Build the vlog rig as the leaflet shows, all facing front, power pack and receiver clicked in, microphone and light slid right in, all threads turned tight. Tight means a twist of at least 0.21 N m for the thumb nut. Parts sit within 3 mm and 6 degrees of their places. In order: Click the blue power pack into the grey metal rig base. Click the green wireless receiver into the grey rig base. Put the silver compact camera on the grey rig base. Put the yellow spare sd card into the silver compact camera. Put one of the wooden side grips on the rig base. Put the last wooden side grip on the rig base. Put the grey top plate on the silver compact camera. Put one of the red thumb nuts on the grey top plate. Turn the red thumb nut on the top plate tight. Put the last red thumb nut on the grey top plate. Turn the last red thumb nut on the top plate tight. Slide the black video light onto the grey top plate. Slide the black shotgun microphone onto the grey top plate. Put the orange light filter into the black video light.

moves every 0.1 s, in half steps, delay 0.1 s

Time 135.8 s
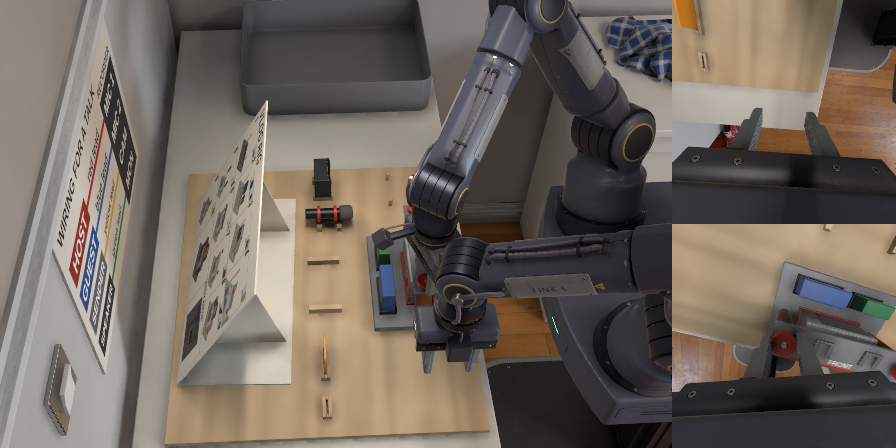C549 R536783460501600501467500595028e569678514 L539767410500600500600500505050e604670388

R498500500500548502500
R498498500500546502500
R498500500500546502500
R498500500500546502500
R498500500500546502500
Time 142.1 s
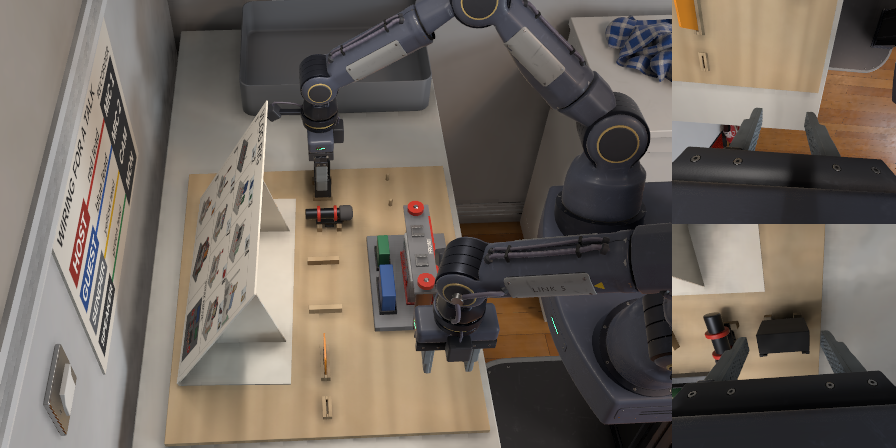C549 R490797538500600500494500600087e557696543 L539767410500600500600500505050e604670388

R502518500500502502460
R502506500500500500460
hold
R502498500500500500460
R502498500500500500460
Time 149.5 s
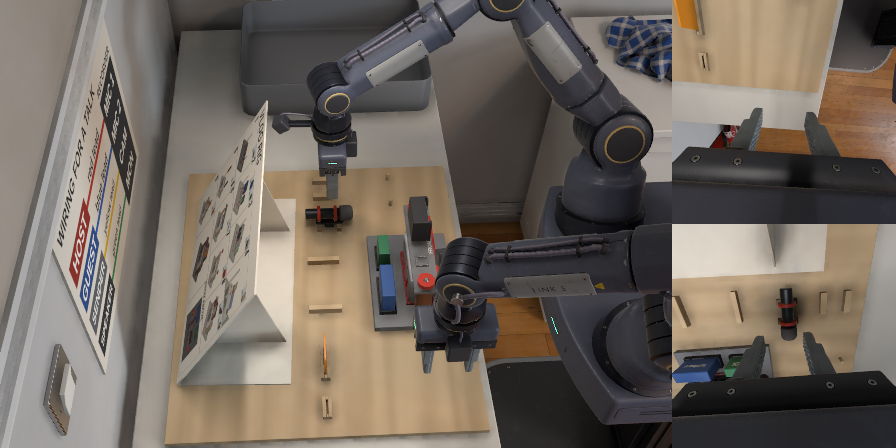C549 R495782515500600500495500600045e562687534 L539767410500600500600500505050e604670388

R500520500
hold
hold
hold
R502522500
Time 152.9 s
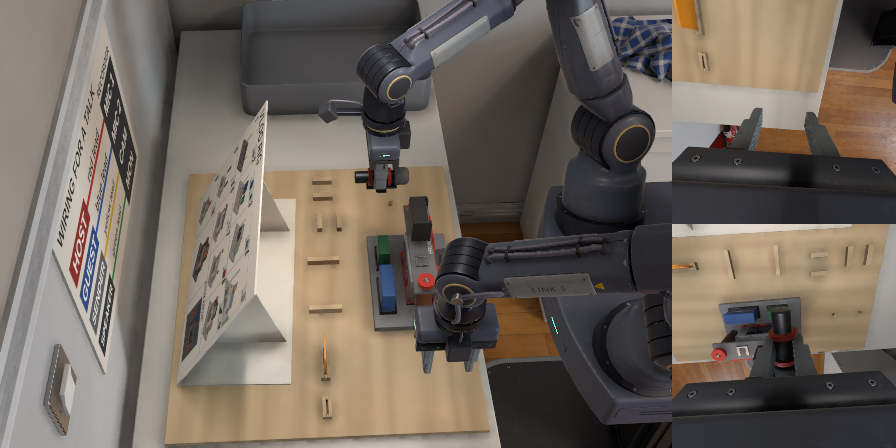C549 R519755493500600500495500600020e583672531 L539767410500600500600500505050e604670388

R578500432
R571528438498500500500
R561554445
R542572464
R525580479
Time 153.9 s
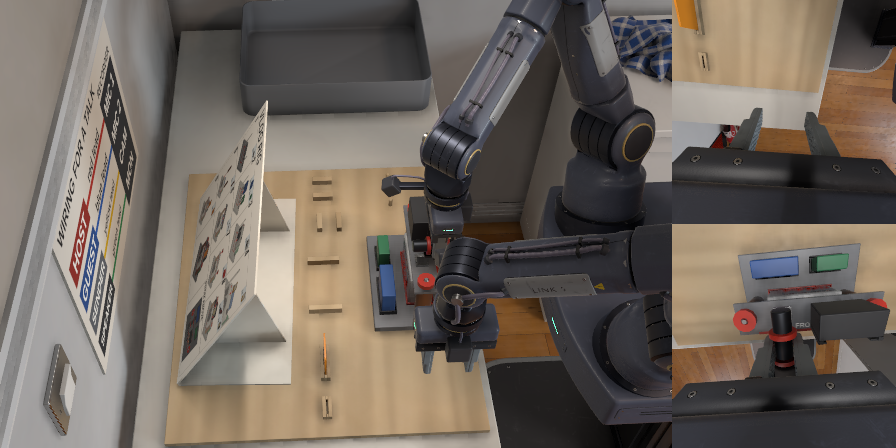C549 R541775472500600500495500600020e581672523 L539767410500600500600500505050e604670388

hold
hold
R500502500
R500506500
R500510500
R498508500
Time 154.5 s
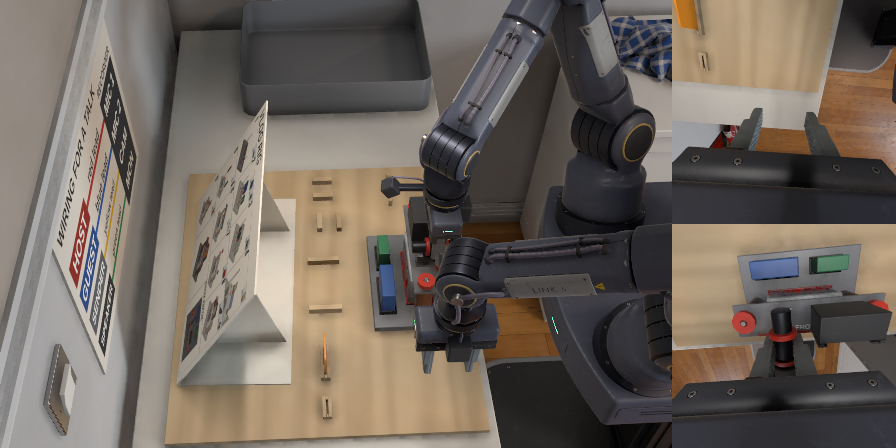C549 R541776472500600500495500600020e581672522 L539767410500600500600500505050e604670388

R494504502
R492502502
R492500500
R490498499
R490498499
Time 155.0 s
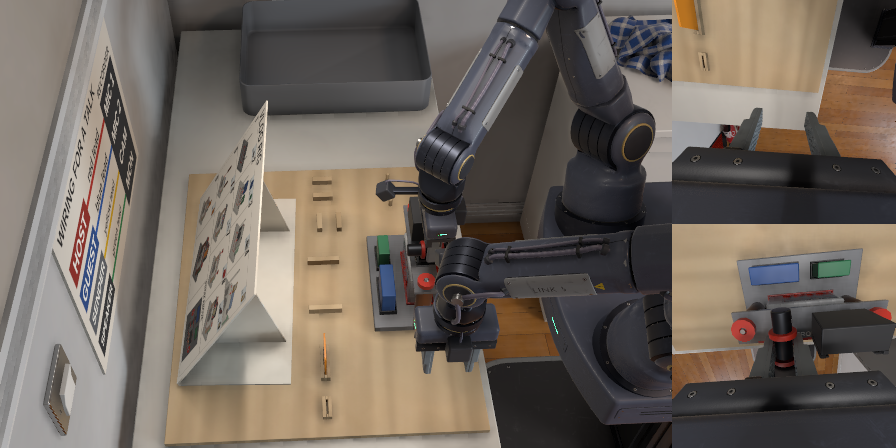C549 R539778472500600500495500600020e579673521 L539767410500600500600500505050e604670388

R490498499500500502500
R490498499
R490498499
R490498501
R492498502
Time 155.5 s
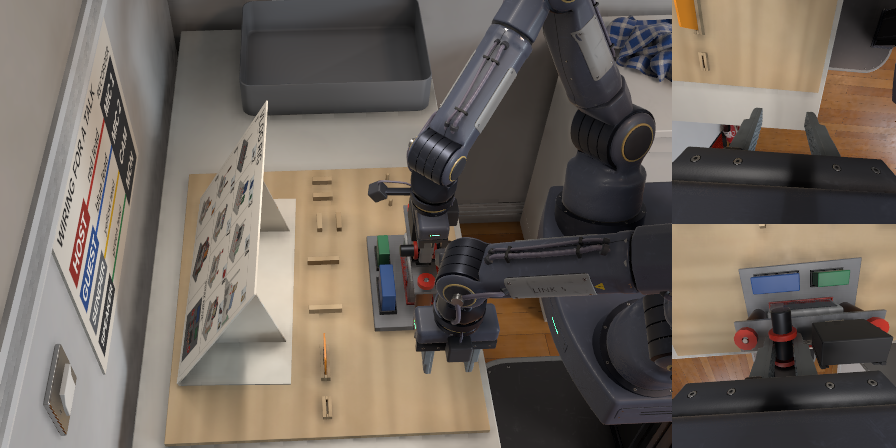C549 R535778472500600500495500600020e577674521 L539767410500600500600500505050e604670388

hold
hold
R502498500
R502498500500500500510
hold
hold
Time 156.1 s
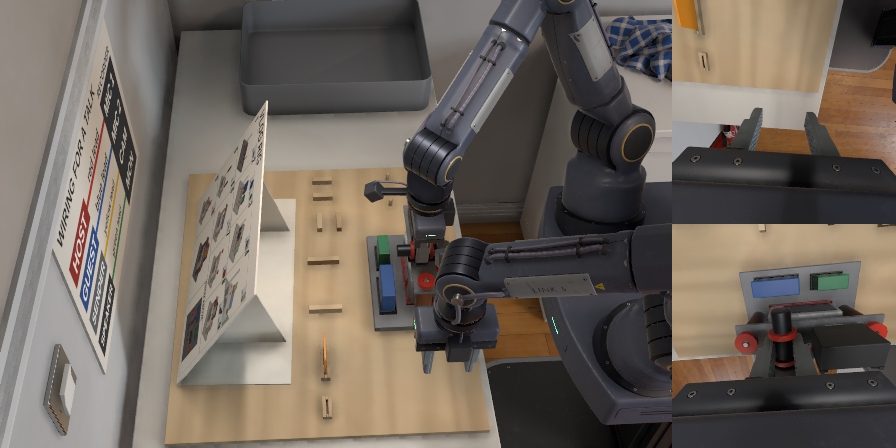C549 R534778472500600500495500600020e577674521 L539767410500600500600500505050e604670388

hold
R504494502 L498500504500498500477
R504474502 L479506513500492500500
R502450506500500502520 L457514526500486500500
R499434528 L434522541500478500500
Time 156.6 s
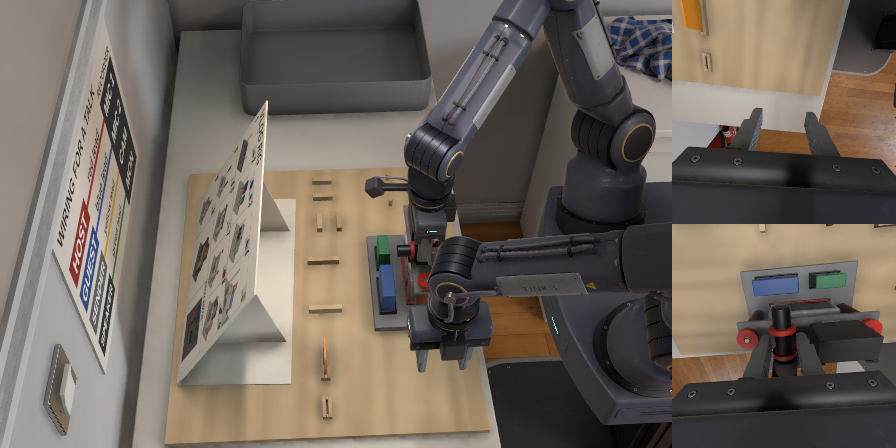C549 R534774472500600500495500600037e578673521 L536768412500600500600500509050e602670388

R499434556500500500500 L421526550500474502500
R497450592 L415528556500470502500
R496474612 L415528556500470502500
R496494608 L413530554500472500500
R494500606 L413530550500472500500
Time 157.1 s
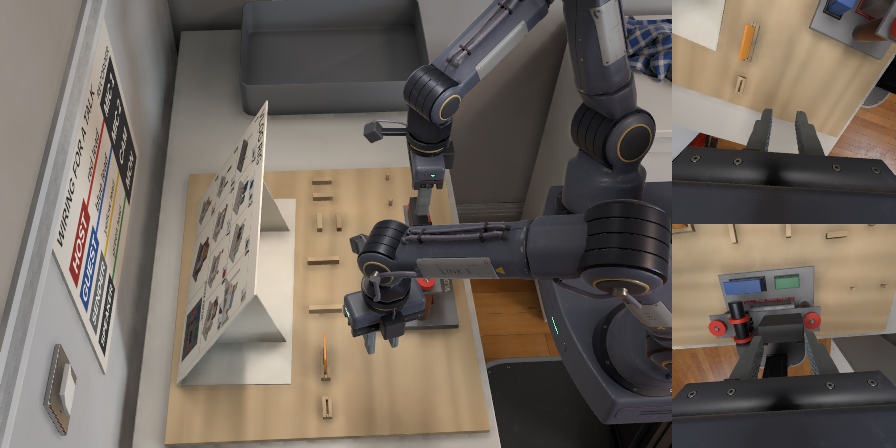C549 R534762492499600499495501600050e590669533 L513776426500600500594500534027e579678397

R494502608 L417528550500472502500
R496502606 L426526544500474502500
R497500604 L450526529500482502500
R497500604 L475524513500492502500
R497502600 L492512506
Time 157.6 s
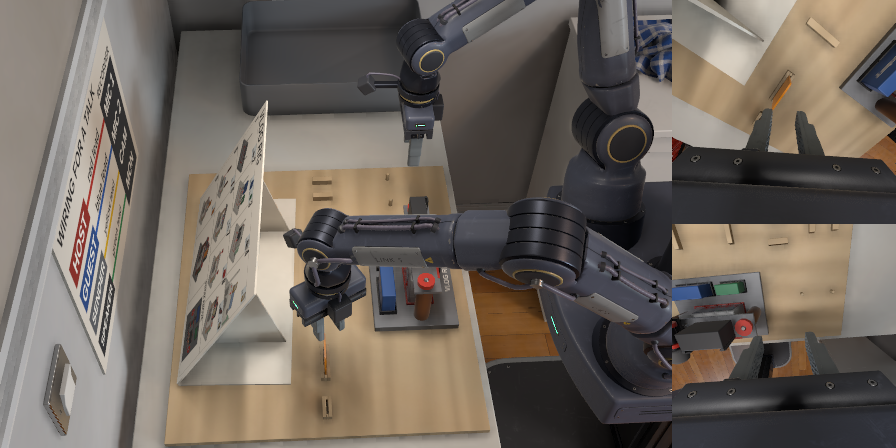C549 R532763521499600499495501600050e599669542 L495784437501600500585500553027e561691409

R497506590 L500502502
R499516566
R500520542
R501514518 L502500498500498500500
R502504504
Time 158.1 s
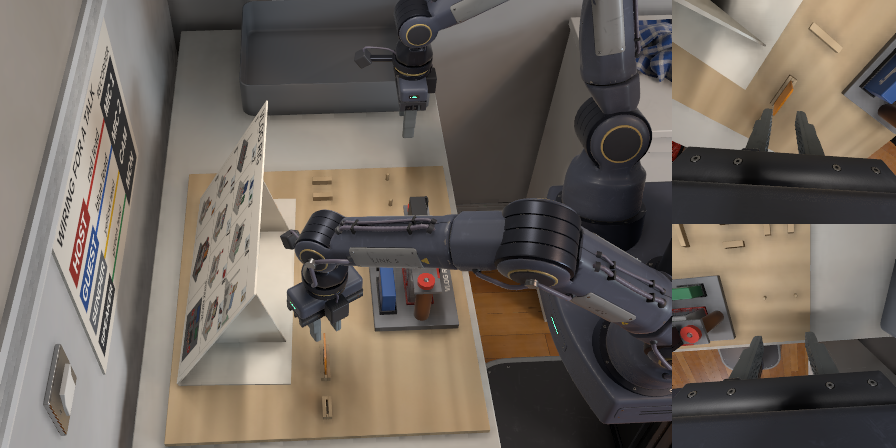C549 R531766540499600499495501600050e600670545 L494785437500600500584500554027e559693410

L502498498
hold
R502498498500500498500
hold
L502504498500510500500
L502514498500528500500
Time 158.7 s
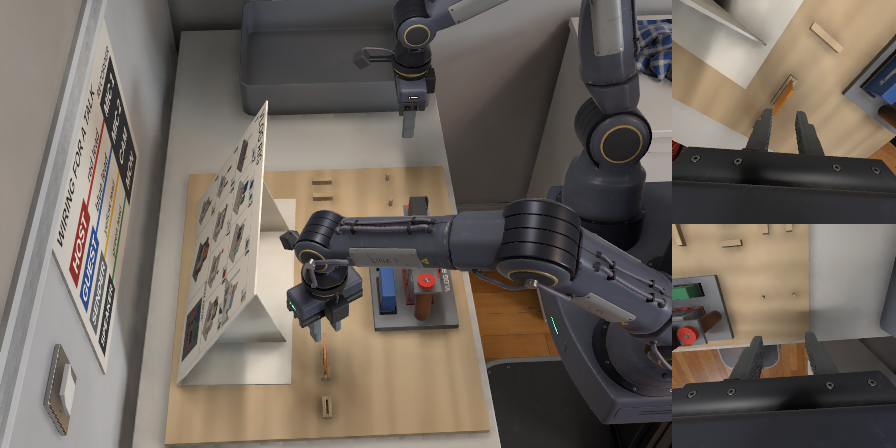C549 R531767540500600500495500600050e600670545 L494785437500600500585500553027e559693410

L500522498500540500500
L500526498500548500500
L500530500502550502500
L502534500502544502500
L502532498500532500500
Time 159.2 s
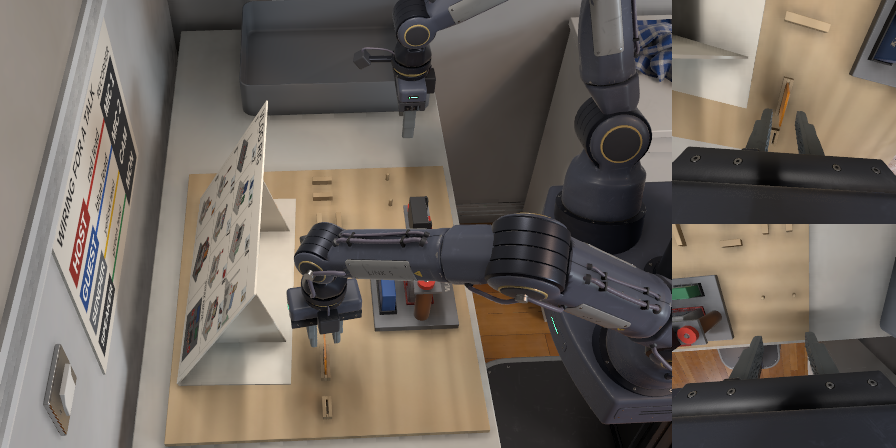C549 R531767540500600500495500600050e600670545 L493792437500600500599500516027e557696407

L502528498
L502520498500502500473
hold
L502502500
L502500500
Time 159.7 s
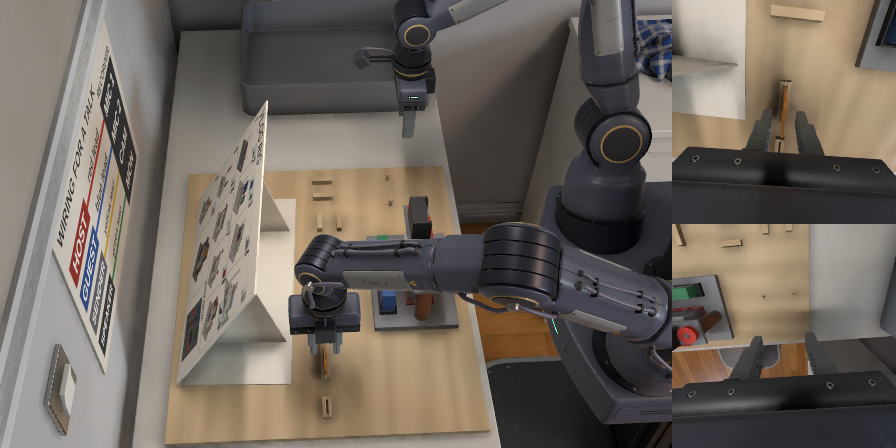C549 R531767540500600500495500600050e600670545 L493798437500600500600500505027e554700407

hold
hold
hold
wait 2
L502482500
L502464500
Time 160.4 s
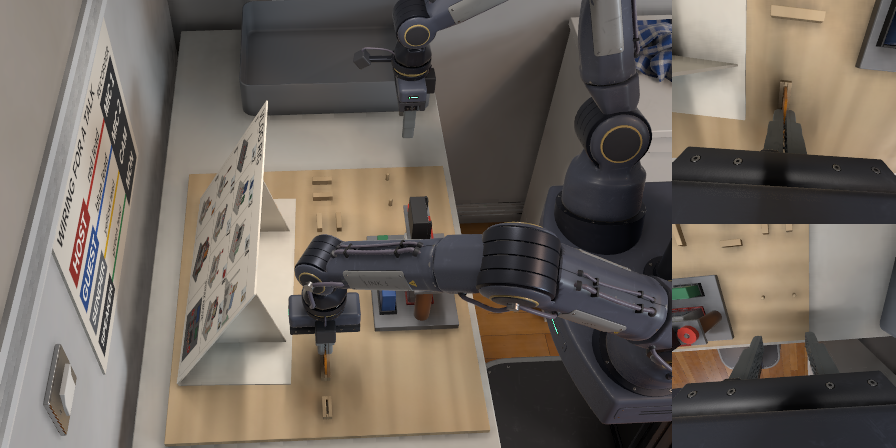C549 R531767540500600500495500600050e600670545 L493798437500600500600500505002e554700407

L506448504
L513436511
L527426527
L538420542
L547426553
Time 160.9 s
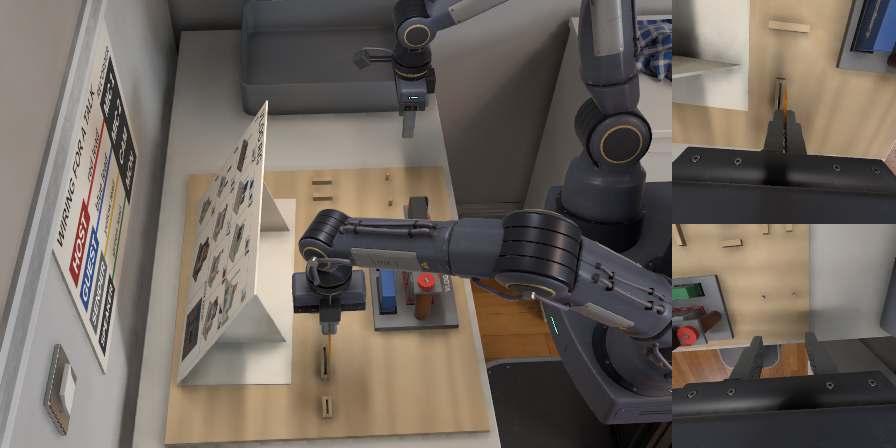C549 R531767540500600500495500600050e600670545 L496784440500600500600500506002e560692407

L553438559
L559444565
L561446567
L561448567
L561450567
